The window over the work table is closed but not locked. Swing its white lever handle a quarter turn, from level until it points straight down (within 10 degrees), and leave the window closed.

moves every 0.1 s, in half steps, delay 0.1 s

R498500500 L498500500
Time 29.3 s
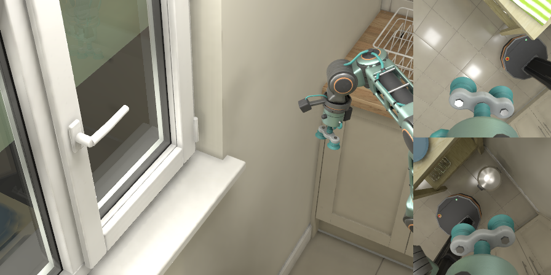C542 R571796571491599492448502585040e610738512 L676779365491600502506498600040e706747432

R482500486499494506500e518496498
R454500464500486516500e529496491
R431498444502480524500
R419498435502478526500
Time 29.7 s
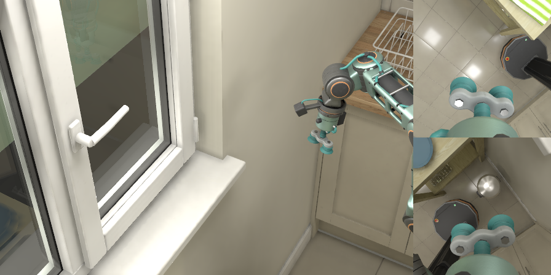C542 R564796566484598491442498581040e613737512 L676779365491600502506498600040e706747432

R414500432503476528500
R412500432503476532500e490512465
R414500432505476532500e485516462
R416500431507476531500e485518462
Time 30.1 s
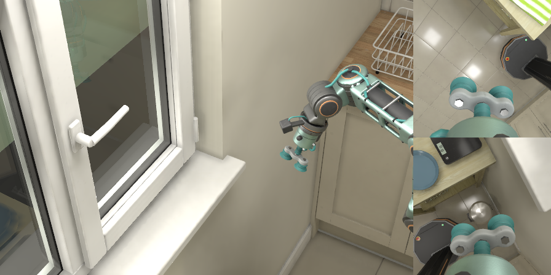C542 R545796551465593488430482569040e613739506 L676779365491600502506498600040e706747432

R416498431508478533500e483518463
R414498432508478533500e481520461
R412498432510478533500e479524462
R412500432512480532500e476528460
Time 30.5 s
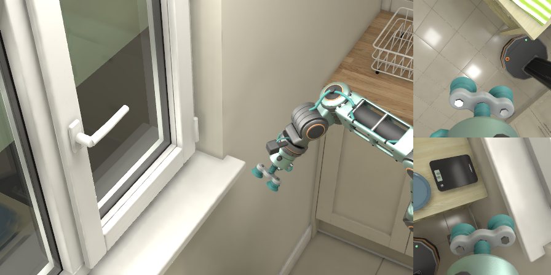C542 R526796535447583486426462555040e609743497 L676779365491600502506498600040e706747432

R422500440511482528500e479526464
R439498451510486524500e482522469
R462498468506492517500
R485498487
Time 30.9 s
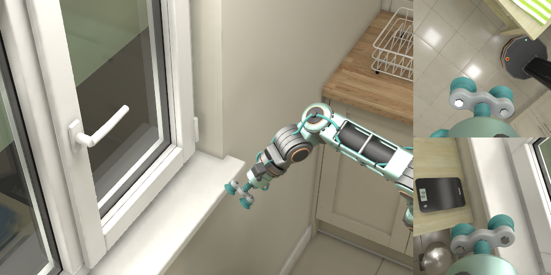C542 R511796523434573485429444543040e604749490 L676779365491600502506498600040e706747432

hold
hold
hold
hold
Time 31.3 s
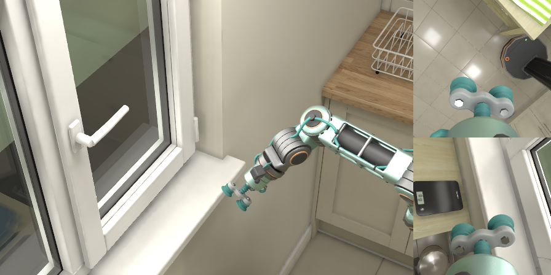C542 R510796522432572485430443542040e604749488 L676779365491600502506498600040e706747432

hold
R500492500e500492500 L502492500e500492500
R500478500e498480500 L502478500e500480500
R500466502e500466500 L500464502e500466500
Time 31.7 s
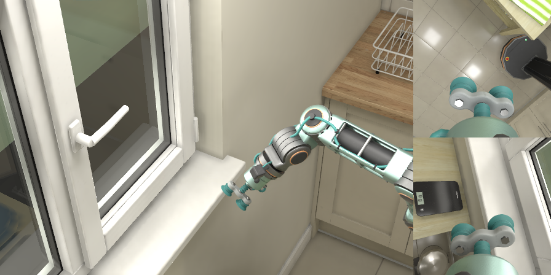C542 R510794522432572485430443542040e604749489 L676778365491600502506498600040e706746432

R502456501e500458502 L500454502e499460502
R502450500e503456503 L500450500e497460503
R500452500e503458503 L500452500e496462501
R500458500e500460502 L500458500e498462500
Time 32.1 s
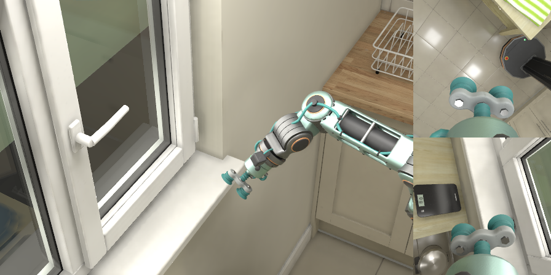C542 R510784522432572485430443542040e604740489 L676767365491600502506498600040e706738432

R500464500e498462499 L500464500e502460500
R500460500e498460499 L500462500e500460500
R500458500e498460500 L500460500e500460500
R500462500e500460500 L500462500e502460500
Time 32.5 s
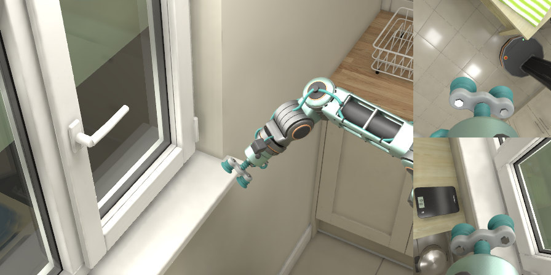C542 R510775522432572485430443542040e604731489 L676759365491600502506498600040e705729432

R500462500e500460500 L502462500e502460500
R500460500e500460500 L502460500e500460500
R500460500e500460500 L500460500e498460500
R500464500e498462499 L500464500e502460500
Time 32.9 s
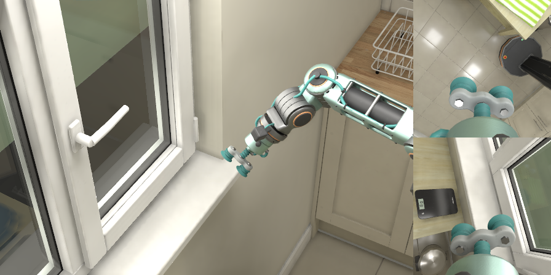C542 R510766522432572485430443542040e604722489 L676750365491600502506498600040e706720432

R500476500e495466495 L500476500e505462497
R500490500 L500490500
hold
hold
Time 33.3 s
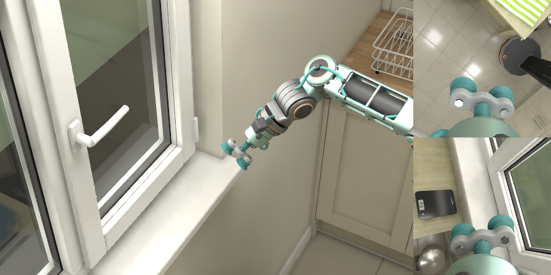C542 R510762522432572485430443542040e604716488 L676746365491600502506498600040e706713432

hold
hold
R480468492503496505500
R457438483509494510500
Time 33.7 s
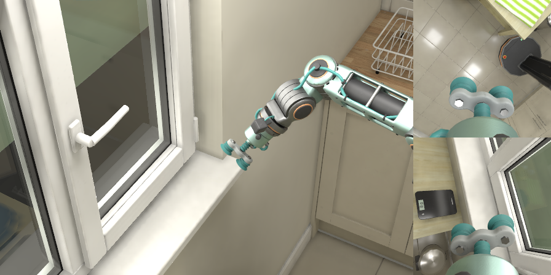C542 R509761522432572485430442542040e604716488 L676746365491600502506498600040e706713432

R445426478511494512500
R438420473511494514500e480500511
R436416474512494516500e475502514
R437416476512494516500
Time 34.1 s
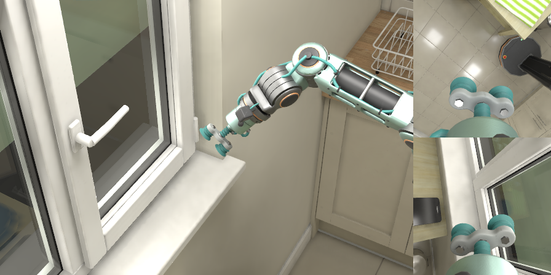C542 R497744517427567487434433533040e601715491 L676746365491600502506498600040e706713432

R437414476514494515500
R437414476514494515500
R437414476511494514500
R438418473511494514500
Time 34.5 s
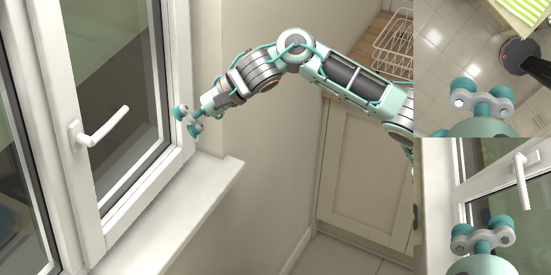C542 R483726511421560490440424523040e594715498 L676746365491600502506498600040e706713432

R448430479511496514500
R459448485509498510500
R477470491503498505500
hold
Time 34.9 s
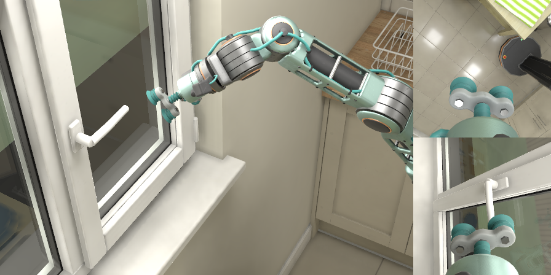C542 R472712507417555493445418515040e584716510 L676746365491600502506498600040e706713432

hold
hold
hold
hold
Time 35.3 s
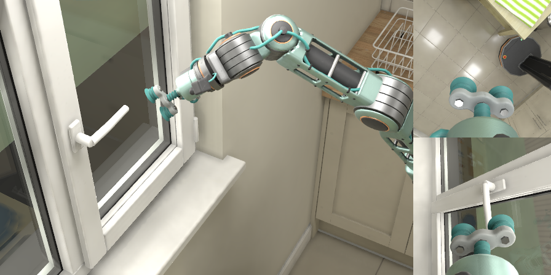C542 R472712507416554492445418516040e583716511 L676746365491600502506498600040e706713432

R484512512500504502500
R471524525500510502500
R462530532500514500500
R458534531500516500500
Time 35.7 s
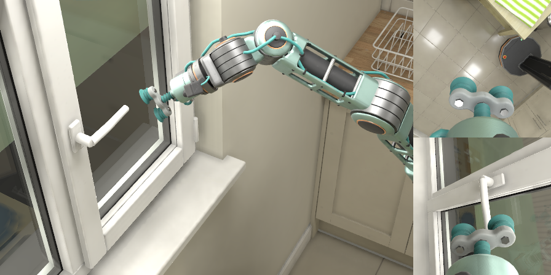C542 R468715510416554496447417518040e581717511 L676746365491600502506498600040e706713432

R455536529500518500500
R455534527500520500500e472522504
R458530520500520502500e472524503
R462526513500520502500e470528503
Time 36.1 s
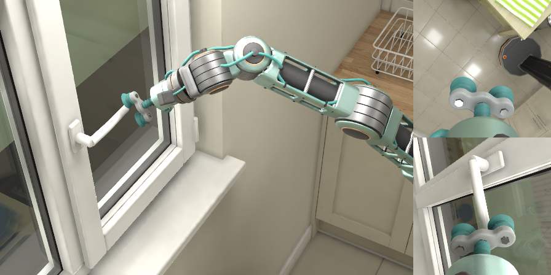C542 R458723516416554508449418526040e574722512 L676746365491600502506498600040e706713432

R465524508e468526512
R467522508e471522517
R466526512e473522517
R465534517500502500500
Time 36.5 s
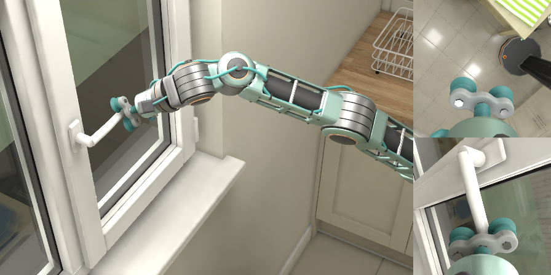C542 R450728518417553514452417529040e567728515 L676746365491600502506498600040e706713432

R464548513493506504500
R458564506482508510500
R455574500476510512500e514498464
R454582496472514511500e513498470
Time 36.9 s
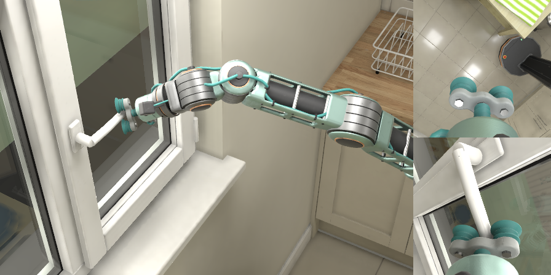C542 R450731518413548513460417538040e567730512 L680745365490600502506498600040e706713432

R453584491472514511500e508500482
R449584485472512511500e501502494 L471500501
R448580481469512509500e493506504
R447576477467512508500e486510511
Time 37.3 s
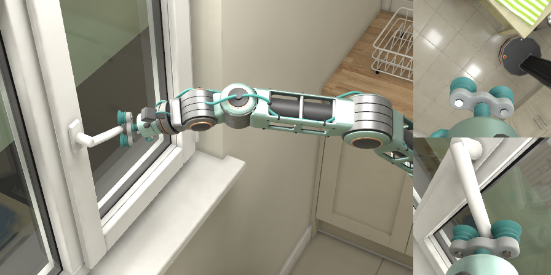C542 R449738516409540512475424560040e572726508 L680745365490600502506498600040e706713432

R446574470468510505500e479514517
R445572466468508505500e476516520
R444566464466508506500e472520521
R445562460466508504500e467526524
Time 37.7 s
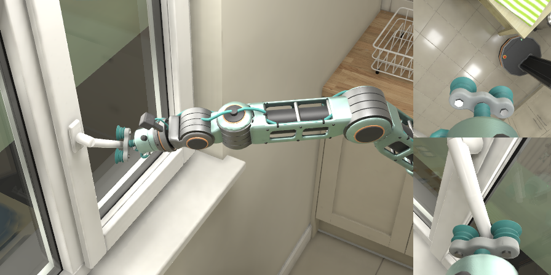C542 R446745512407535510486441579040e571726512 L680745366490600502506499600040e706713432

R444558456467506502500e465530525
R444552454466504502500e462534521
R445548449466502504500e461538519
R444544447466502504500e459544516
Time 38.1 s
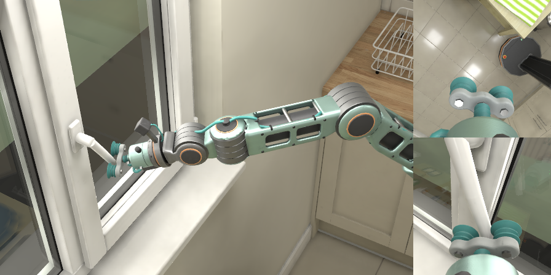C542 R443750506405532505493464593040e566728518 L679745366490600502506499600040e706713432

R445538443466500502500e460546512
R447534443466498502500e461548509
R450528446468498503500e466546504 L477506489
R454524451474498502500e473542498
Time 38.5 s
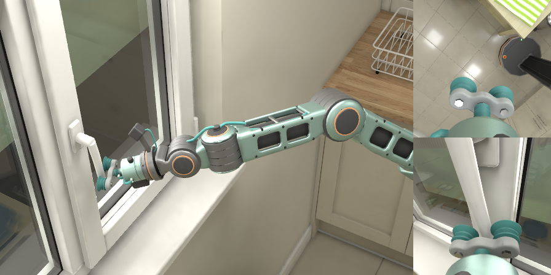C542 R438752498404528498495490599040e560735523 L679745366491600502506499600040e706713432

R460524462485496499500
hold
R466524471500498498500
hold
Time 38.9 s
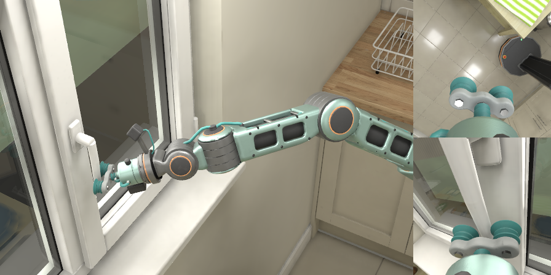C542 R437752496404527495495500600040e557738525 L679745367491600502506499600040e706713432

hold
hold
Re484524493
R466524469e480532501
Re478536501
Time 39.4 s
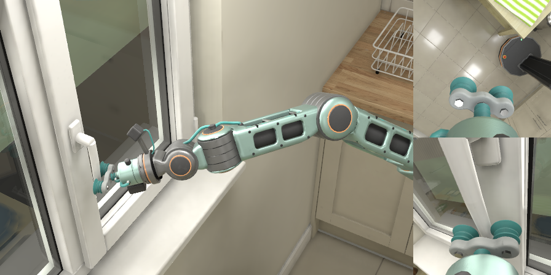C542 R437752497404526495495501600040e557739526 L679745367491600502506499600040e706713432

Re479536499
Re481534496
R465524467503496497500e482534494
Re481536490
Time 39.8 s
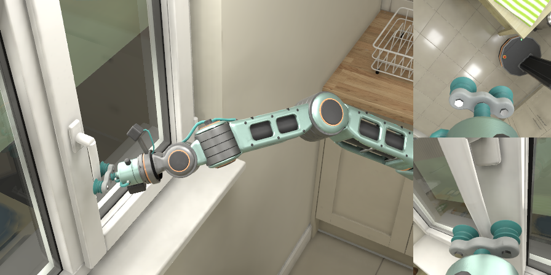C542 R437752497404526495495501600040e554743531 L679744367491600502506499600040e706713432

R467524467e483534488
Re484530485
R467526465e486530483
Re486530483
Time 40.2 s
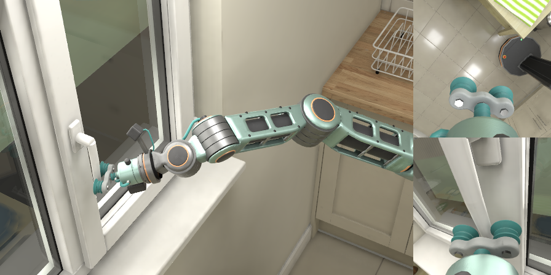C542 R437752497404527495495500600040e550750535 L679744367491600502506499600040e706713432

Re486530483
R467524463e489530480
R469522466e490526484
R485512481
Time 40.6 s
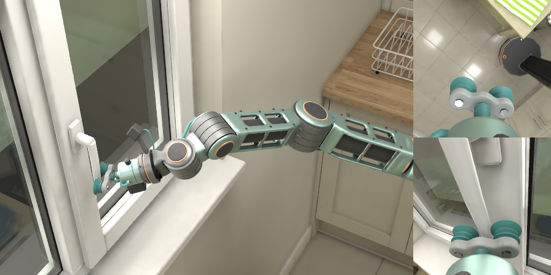C542 R437752497404527495495501600040e548755536 L679744367491600502506499600040e706713432

R505500497
R530490505 L485506487
R559480507
R587468512
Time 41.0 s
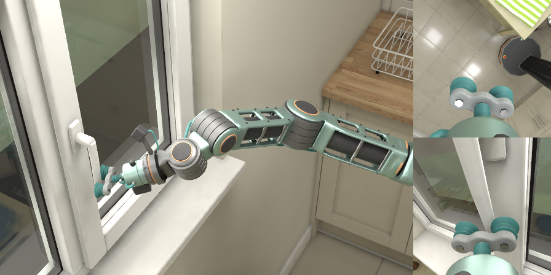C542 R441752496404528494494499600040e548757544 L675746364492600503505498600040e706713432

R607462516
R610464513
R599470503
R577476496
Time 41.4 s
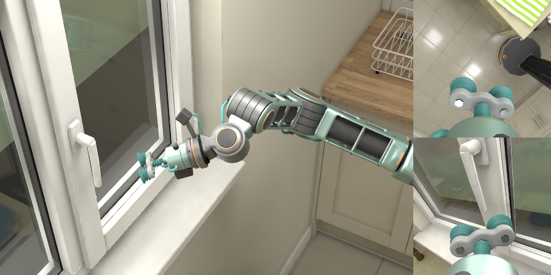C542 R464744501404527494494500600040e550759556 L676745366491600502506498600040e706713432

R554482493
R530488495
R514492497
R504496499500500500500
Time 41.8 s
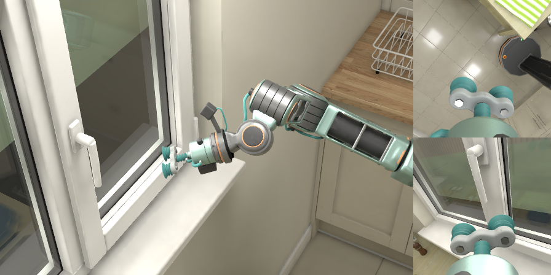C542 R474742500404528494494500600040e551757558 L676746365491600502506498600040e706713432

hold
hold
hold
hold
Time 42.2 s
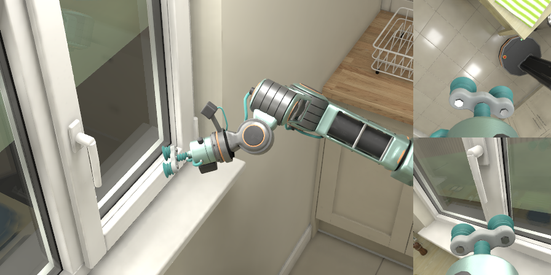C542 R474741500404528494494500600040e551756558 L676745365491600502506498600040e706713432

hold
hold
hold
hold
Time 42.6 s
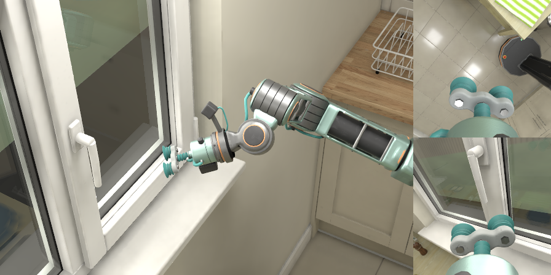C542 R474741500404528494494500600040e551756558 L676745365491600502506498600040e706713432

hold
hold
hold
hold
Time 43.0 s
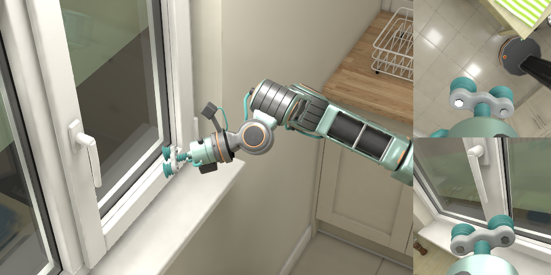C542 R474741500404528494494500600040e551756558 L676745365491600502506498600040e706713432

hold
hold
hold
hold
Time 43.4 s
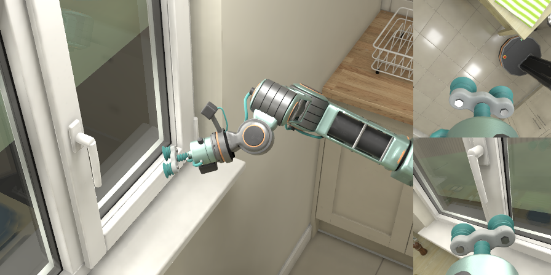C542 R474741500404528494494500600040e551756558 L676745365491600502506498600040e706713432

done
